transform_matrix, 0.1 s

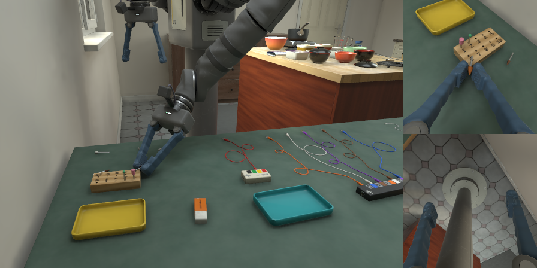R 290 178 211, 0 0 -100, 78 -62 0, 124. L 391 575 20, 67 42 -62, 54 -84 0, 8. Camera 486 1138 336, -36 -85 -39, -92 39 1
right matrix: 0.624 0.781 0.000 0.290 0.781 -0.624 0.001 0.178 0.001 -0.001 -1.000 0.211; gripper: 0.124
left matrix: 0.519 0.536 0.665 0.391 0.332 -0.844 0.421 0.575 0.787 0.002 -0.617 0.020; gripper: 0.008

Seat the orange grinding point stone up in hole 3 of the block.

left matrix: 0.519 0.536 0.665 0.391 0.332 -0.844 0.421 0.575 0.787 0.003 -0.617 0.024; gripper: 0.009
